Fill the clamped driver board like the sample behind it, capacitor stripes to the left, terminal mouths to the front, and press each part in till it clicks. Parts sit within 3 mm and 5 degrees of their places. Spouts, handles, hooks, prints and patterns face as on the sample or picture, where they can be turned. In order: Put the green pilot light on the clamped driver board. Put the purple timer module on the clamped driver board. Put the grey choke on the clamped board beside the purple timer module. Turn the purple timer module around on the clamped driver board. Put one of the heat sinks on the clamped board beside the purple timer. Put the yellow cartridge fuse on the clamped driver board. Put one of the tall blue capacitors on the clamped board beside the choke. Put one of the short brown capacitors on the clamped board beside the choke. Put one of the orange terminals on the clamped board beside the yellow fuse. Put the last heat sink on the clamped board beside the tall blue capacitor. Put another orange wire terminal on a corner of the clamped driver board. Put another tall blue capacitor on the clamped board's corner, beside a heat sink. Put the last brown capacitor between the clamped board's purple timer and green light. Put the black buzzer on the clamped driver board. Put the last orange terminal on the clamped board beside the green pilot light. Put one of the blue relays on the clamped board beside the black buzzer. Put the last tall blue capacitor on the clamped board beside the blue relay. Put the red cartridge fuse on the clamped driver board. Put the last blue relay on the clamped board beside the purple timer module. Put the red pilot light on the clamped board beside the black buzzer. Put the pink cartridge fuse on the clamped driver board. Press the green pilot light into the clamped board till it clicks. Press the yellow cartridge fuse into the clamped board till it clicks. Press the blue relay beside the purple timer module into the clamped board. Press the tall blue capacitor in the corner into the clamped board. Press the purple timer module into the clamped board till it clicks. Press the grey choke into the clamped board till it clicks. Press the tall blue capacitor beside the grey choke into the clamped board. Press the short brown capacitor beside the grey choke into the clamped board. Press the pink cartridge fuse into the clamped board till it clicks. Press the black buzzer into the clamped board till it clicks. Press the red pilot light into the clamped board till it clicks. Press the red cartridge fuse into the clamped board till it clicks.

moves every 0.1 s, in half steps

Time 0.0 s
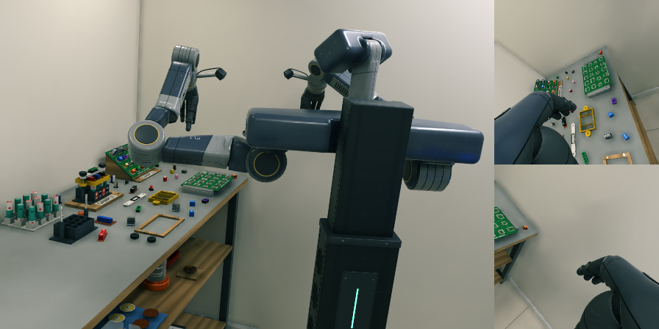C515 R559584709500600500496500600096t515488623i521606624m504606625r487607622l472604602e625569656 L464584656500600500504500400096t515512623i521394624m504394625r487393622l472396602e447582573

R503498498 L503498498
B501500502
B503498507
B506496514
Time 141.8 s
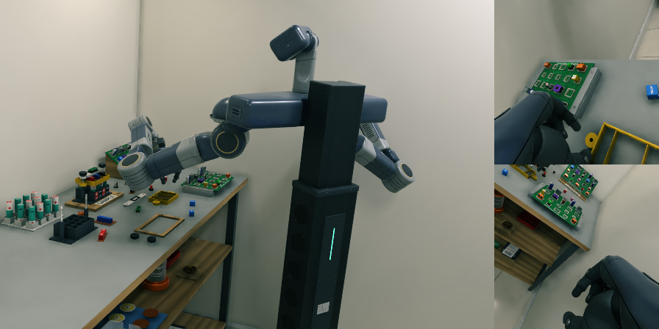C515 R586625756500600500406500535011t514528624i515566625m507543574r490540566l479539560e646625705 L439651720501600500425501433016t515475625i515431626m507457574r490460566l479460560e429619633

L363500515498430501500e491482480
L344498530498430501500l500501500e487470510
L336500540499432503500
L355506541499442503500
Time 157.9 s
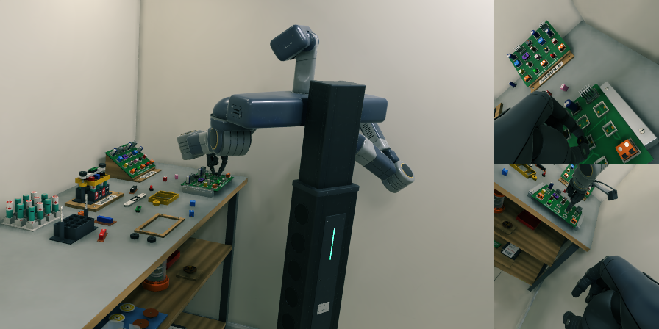C515 R586625756500600500406500535011t514528624i515566625m507543574r490540566l479539560e646625704 L482652765500600500595500469003t515467624i516444625m506455563r490457556l478459551e463609693

L500502496507506508500
L501504495511512515500
L501504495510512513500
L501504497507508508500
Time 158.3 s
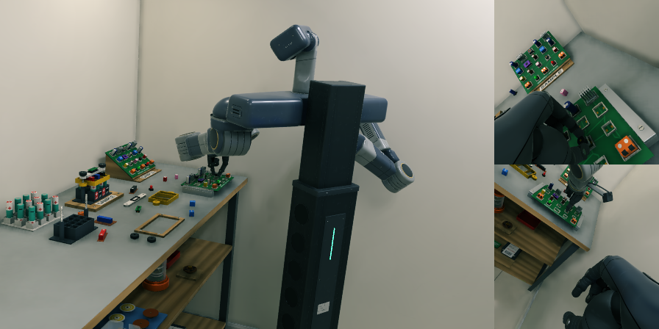C515 R586625756500600500406500535011t514528624i515566625m507543574r490540566l479539560e646625704 L482653765492600506593509463003t515467624i516444625m506455563r490457556l478459551e462611691

L501506497
L499508498501500502500
L499508498
L501506497
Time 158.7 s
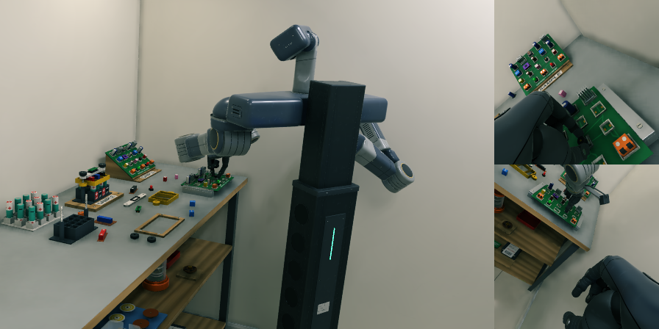C515 R586625756500600500406500535011t514528624i515566625m507543574r490540566l479539560e646625704 L482655765491599507592511462003t515467624i516444625m506455563r490457556l478459551e462612691

hold
hold
hold
Lt500494499i501505499
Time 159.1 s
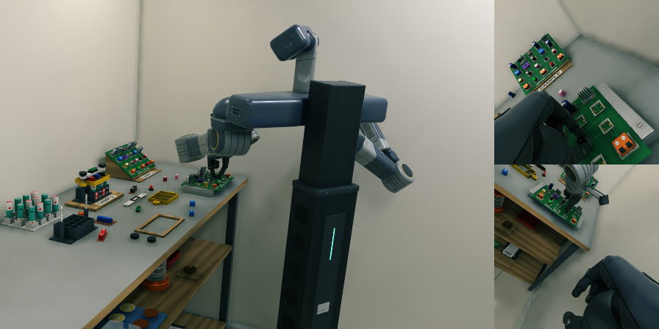C515 R586625756500600500406500535011t514528624i515566625m507543574r490540566l479539560e646625705 L482655765491599507592511462003t515467624i516444626m506455563r490457556l478459551e462612691

L499498498t500499500i500501500
Lt500501500i500499500
Lt500503500i499497500
Lt500504499i499496499
L500496496t500505500i499492500m500500502r500501502l500501501
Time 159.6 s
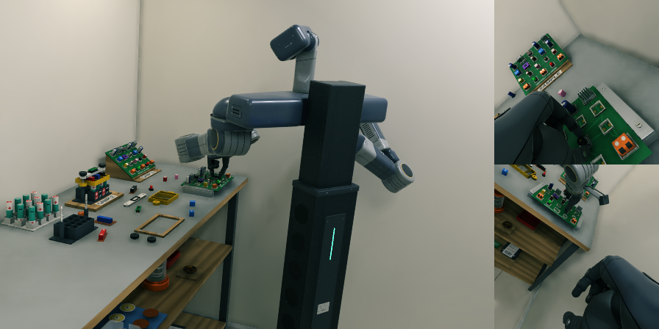C515 R586625756500600500406500535011t514528624i515566625m507543574r490540566l479539560e646625705 L482655765491599507592511462008t515470624i516441625m506455563r490457556l478459551e462612691

L499488494t500502500m500499504r500504504l501503503
L492476491m500501504r500501505l501502505e488484500
L479458475500502500500m500502507r500501503
L463448457499504498500r500499504l500500502
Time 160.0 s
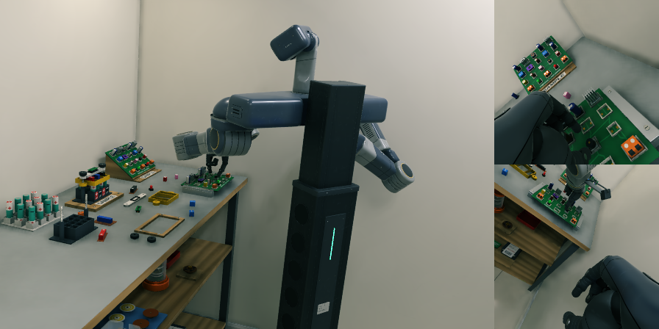C515 R586625756500600500406500535011t514528624i515566625m507543574r490540566l479539560e646625705 L480650763491599507592511462013t515472624i515434626m507456568r490459561l479461555e458609690

L443462434499506498500m500499504r500499503l500499503
L426482416499508498500m500500502r500499503e417508425
L418496407496508498500m500500502r500500502l500500502e414512409
L416498403496508498500l500500501e424516396
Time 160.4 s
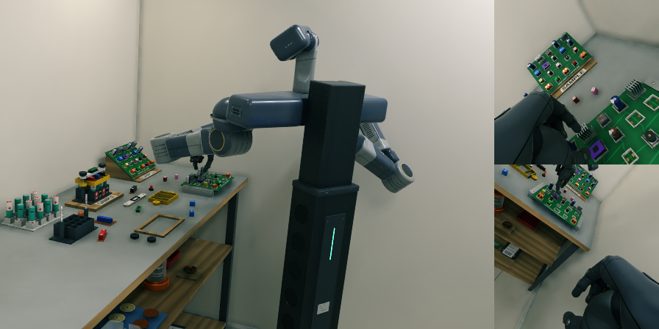C515 R586625756500600500406500535011t514528624i515566625m507543574r490540566l479539560e646625705 L466645746493600507590510457012t515472624i515434626m507457573r490458564l478460558e442611674

L417500400496508498500m500500502r500501501e431512385
L415498401499508498500l501500501e440508373
L415500401499508498500r500501501e454510365
L415500401496508498500e469508359
